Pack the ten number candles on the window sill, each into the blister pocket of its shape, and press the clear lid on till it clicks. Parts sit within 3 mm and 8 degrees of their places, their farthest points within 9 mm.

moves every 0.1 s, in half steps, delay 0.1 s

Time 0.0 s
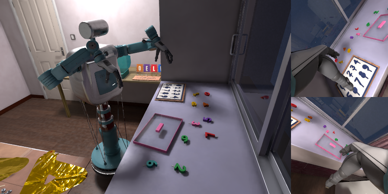C527 R450593479500600500580500439096t515488623i521606624m504606625e370576465 L526588556500600500420500560096t515512623i521394624m504394625e511573636

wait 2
B502499499
B505498498
B507497497
B508496496
B508496496
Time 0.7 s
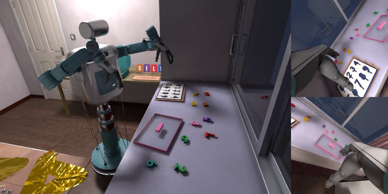C527 R450593476500600500579500439096t515488623i521606624m504606625e370576464 L527588553500600500421500561096t515512623i521394624m504394625e512573634

B508496496
B507497497
B505497497
hold
hold
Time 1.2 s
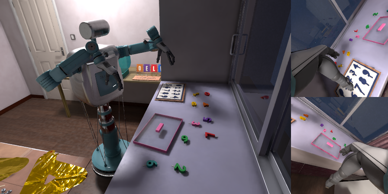C527 R450593472500600500578500438096t515488623i521606624m504606625e370576460 L529588547500600500422500562096t515512623i521394624m504394625e515573628

hold
hold
hold
hold
hold
